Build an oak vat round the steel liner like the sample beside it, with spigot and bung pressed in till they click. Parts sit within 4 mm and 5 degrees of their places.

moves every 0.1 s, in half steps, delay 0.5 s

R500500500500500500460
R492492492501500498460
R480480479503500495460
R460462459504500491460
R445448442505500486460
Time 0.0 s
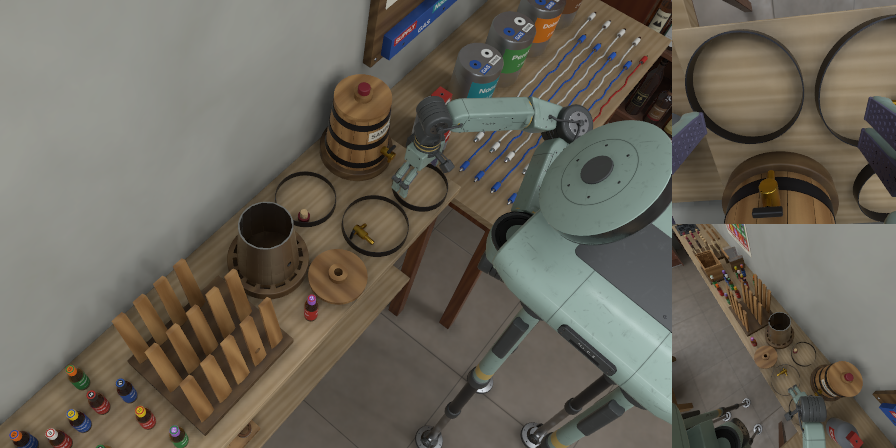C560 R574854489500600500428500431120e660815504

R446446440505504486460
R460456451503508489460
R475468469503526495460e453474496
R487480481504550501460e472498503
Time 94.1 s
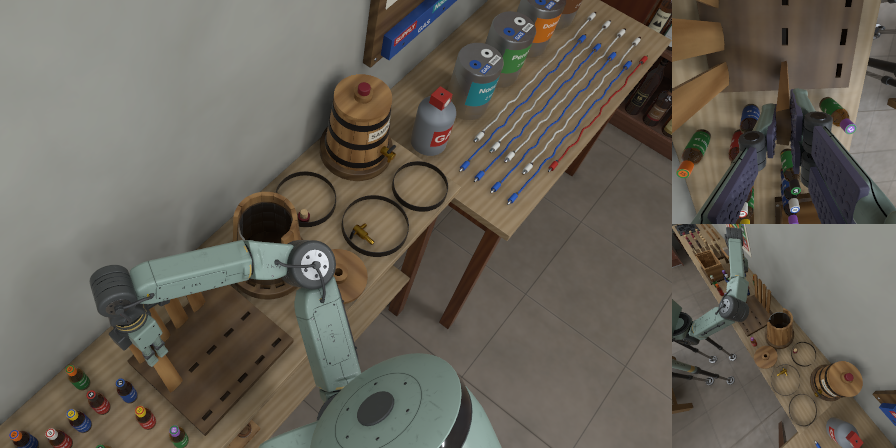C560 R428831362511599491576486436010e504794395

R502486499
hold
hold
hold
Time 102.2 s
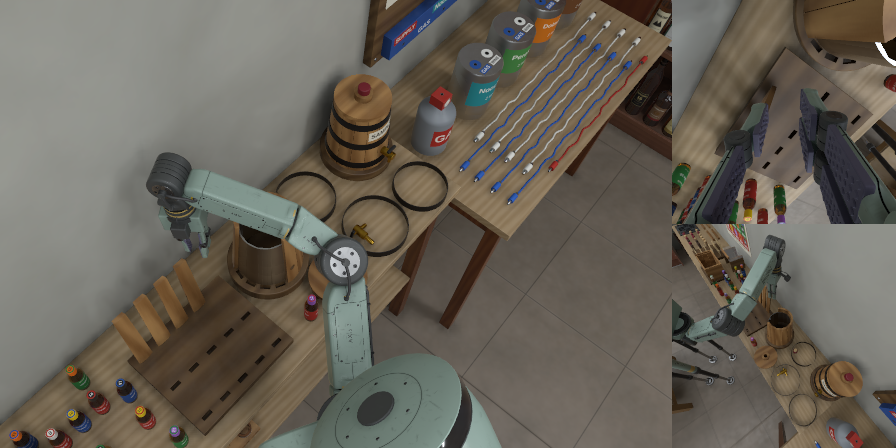C560 R443823419508600495598491482027e520792397

hold
hold
R504518499499500498494
R505534497500500494500
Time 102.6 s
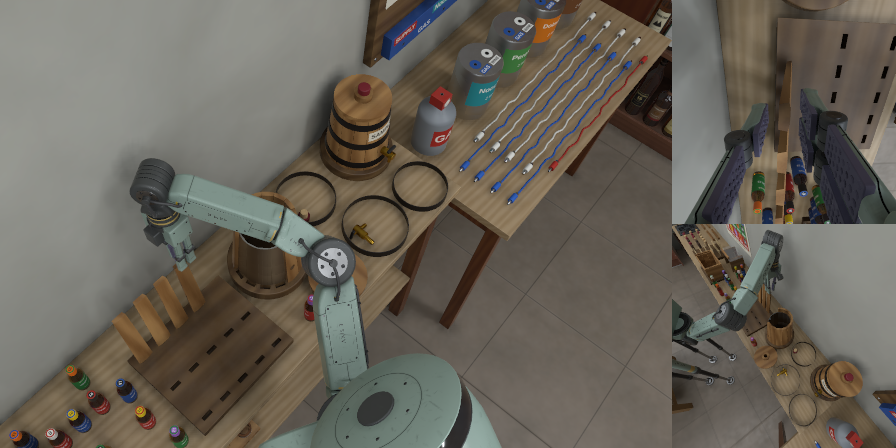C560 R435822412506599491576489436027e513793396

R507544496500500492500
R507538494498498494500
R505526497
hold
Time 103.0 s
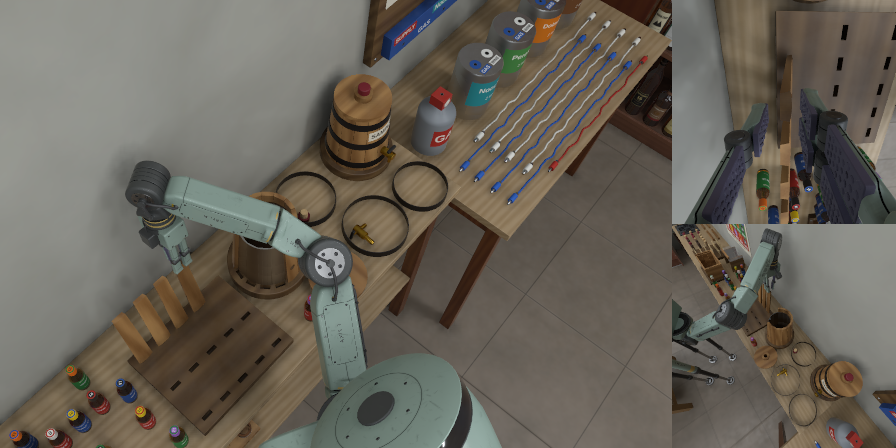C560 R434822411506599491576489436026e513793397

hold
R500498500500500500479
hold
hold
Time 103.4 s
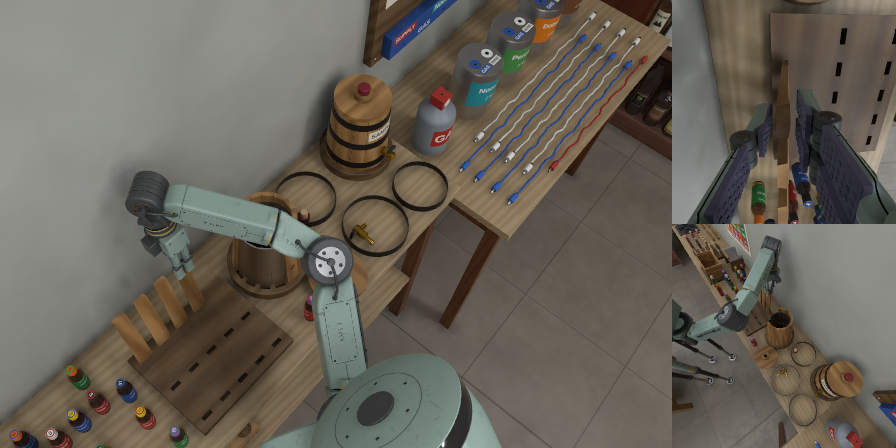C560 R435830410511599491576486436021e514795398

hold
hold
hold
hold
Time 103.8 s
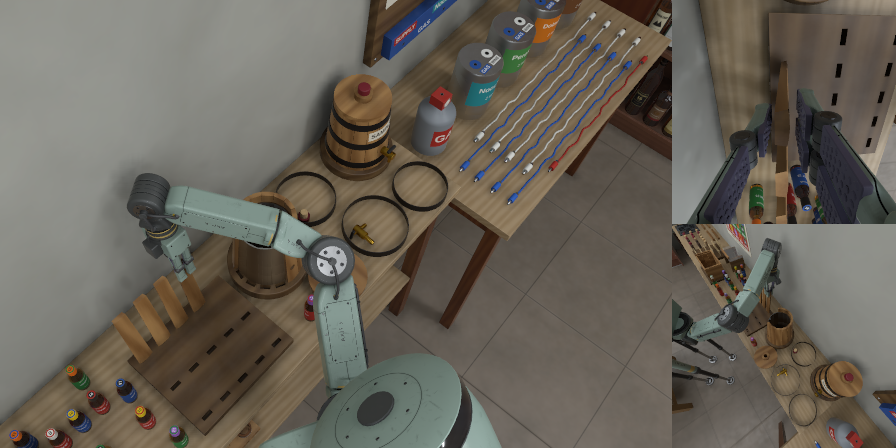C560 R436831410511599490576486436018e514795399

hold
R500498500
R500490500
R501482498
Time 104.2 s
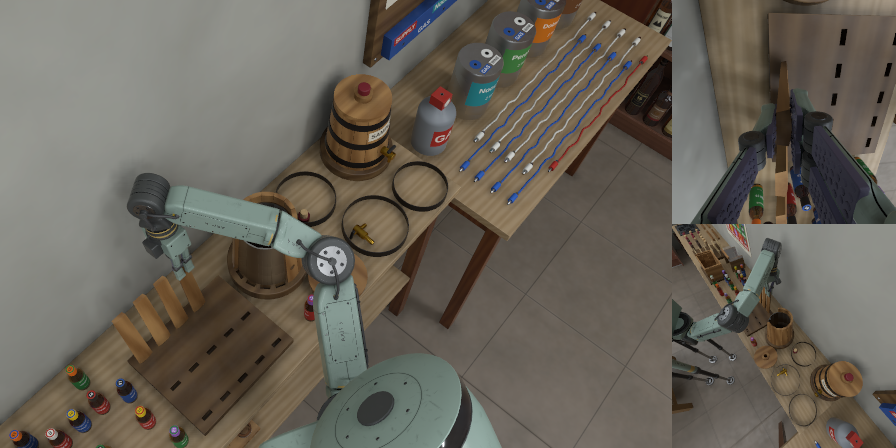C560 R436831410511599490576486436010e514795399

R501476498502500501500
R503478497
R502486499
hold
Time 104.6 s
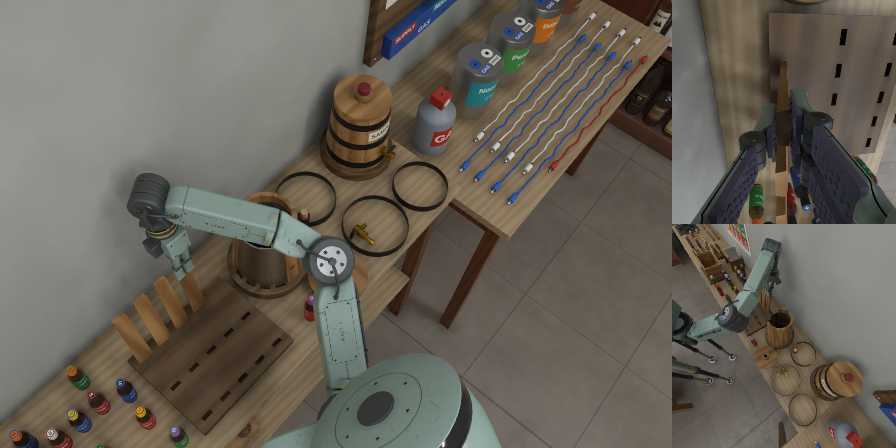C560 R436831410511599490576486436009e514795398

hold
hold
R502496499500488500500
R502492501500470500500
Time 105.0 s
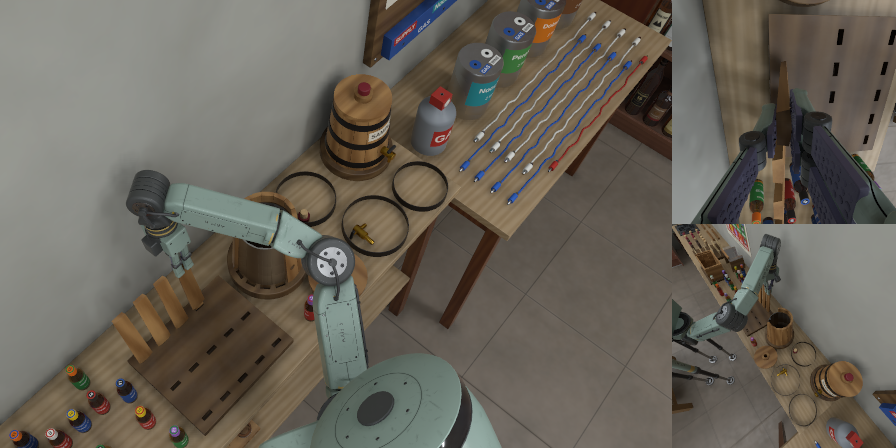C560 R436826410510599492576487436009e514793397

R505490503501440502500
R510492506501412502500
R515496508502396501500
R515498510502388501500
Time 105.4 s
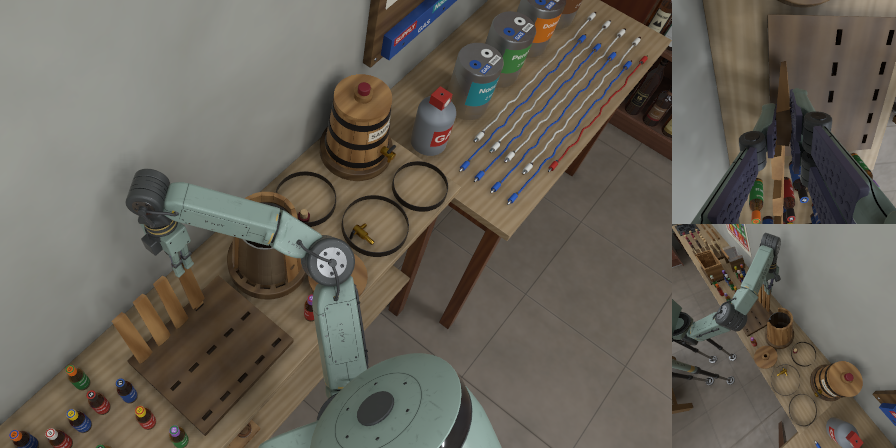C560 R436826410510599491576487436009e514793397

R515498510501388502500
R517498510501384502500
R517500510501384502500
R517500510501384502500
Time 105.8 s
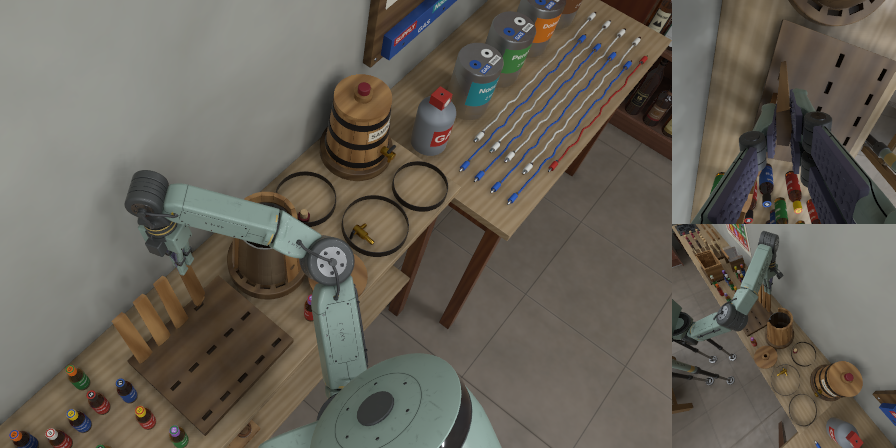C560 R438824411512599498597488480009e514795399

R515500510500386500500
R515498510502388499500
R515498508502388499500e536508505
R517498510502384499500e538506502
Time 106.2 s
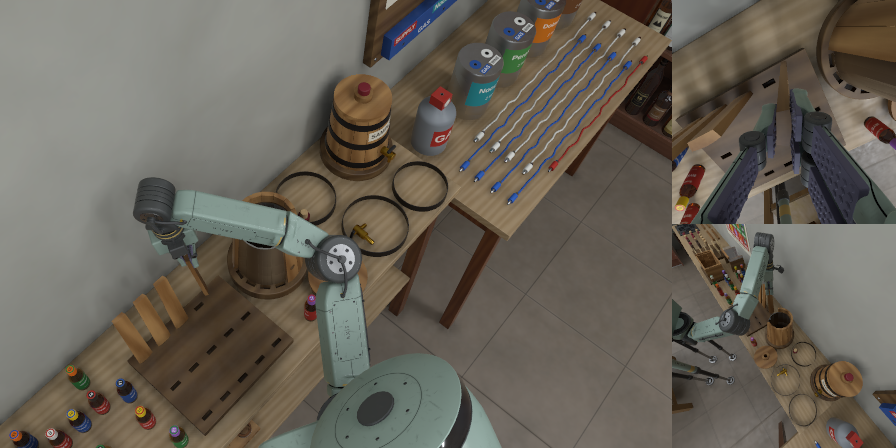C560 R441824413509599506588489546009e518798401

R517498510499384498500e539500498
R515500510499388498500e528512505
R517498510501386498500e526508503
R517500510501386498500e522512504
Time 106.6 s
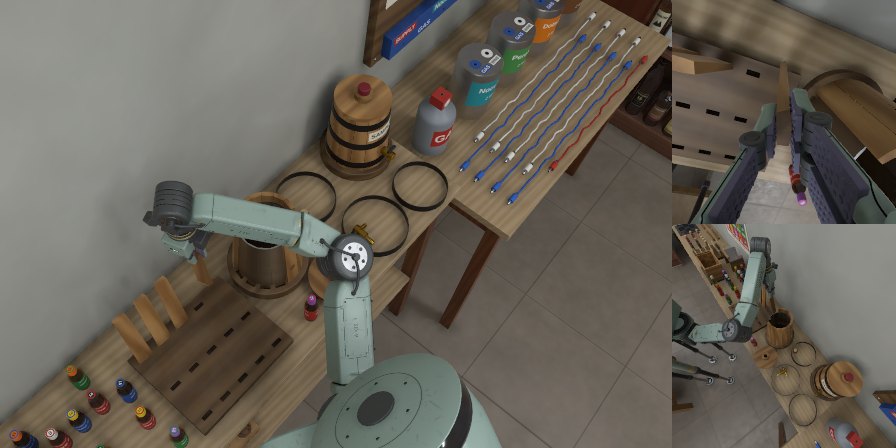C560 R444824415500599511517489598009e526804405

R520498511501384498500e521506501
R520500511501386498500e515504500
R525500514501386498500e516498498
R527500515501388498500e514500498
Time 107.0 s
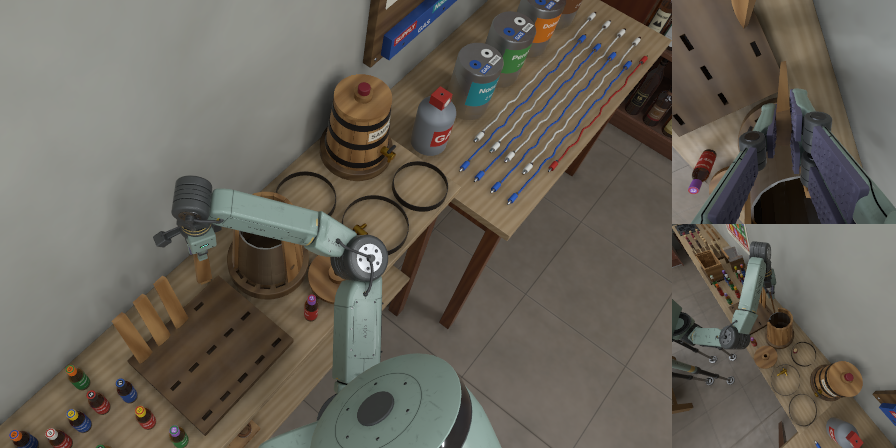C560 R447824417493599509448489585009e531805405

R529498517501400498500e515492494
R532498518501418498500e514498496
R534498520501444498500e515504500
R530500519501470498500e518500497
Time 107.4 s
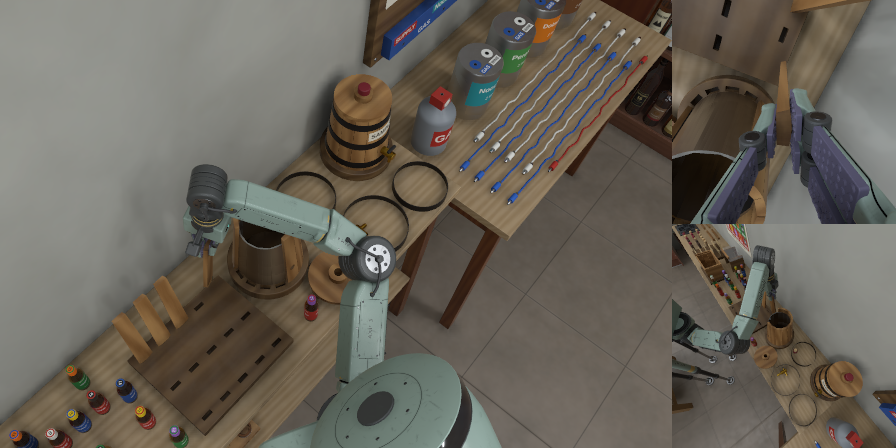C560 R452823419489599501401489510009e536807405

R520500513500488500500e517492493
R507500504500496500500e507494496
hold
hold
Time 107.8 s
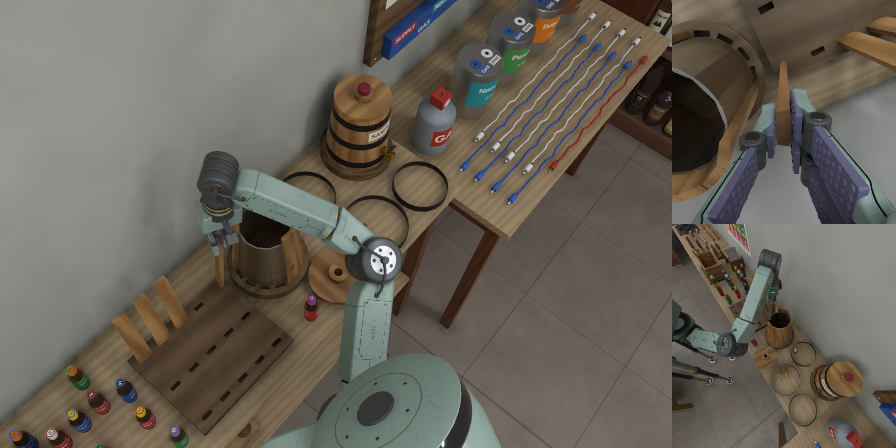C560 R457823422492600496413491452009e539806405

R510500508
R521500517
R527500524
R524502520502500501500
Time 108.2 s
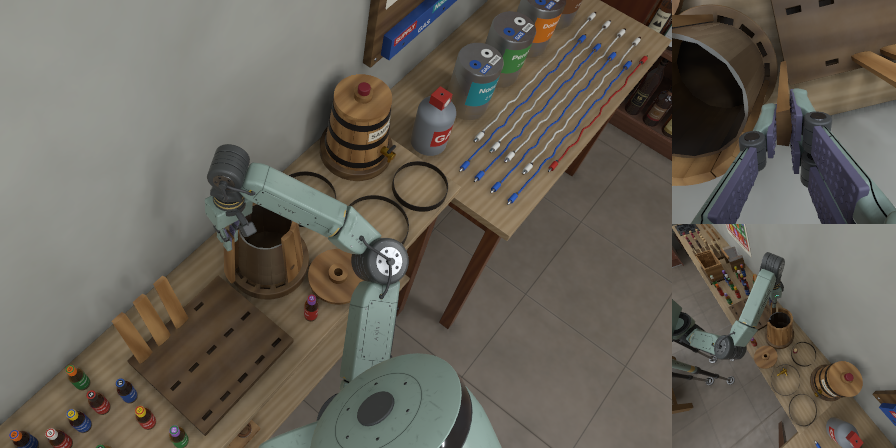C560 R462823425493600495420491440009e541806404

R516508512
R507512504
R501516502
R498518501
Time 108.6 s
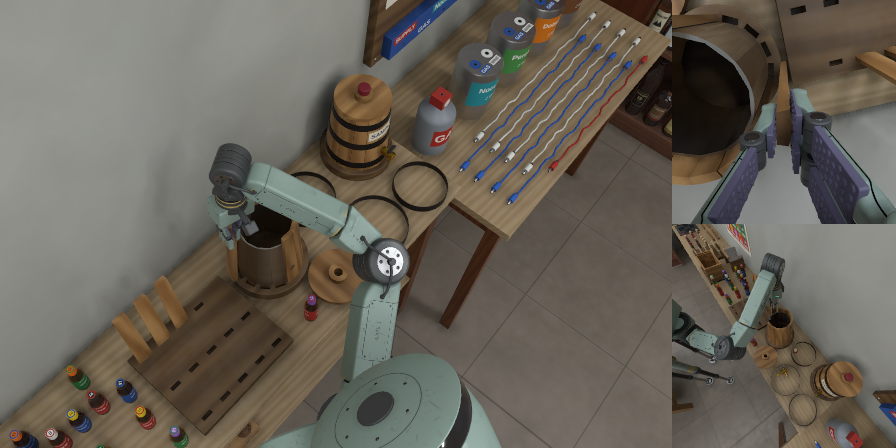C560 R463823427493600495420492440009e542806404

R500518500
R501516498
hold
R500504500
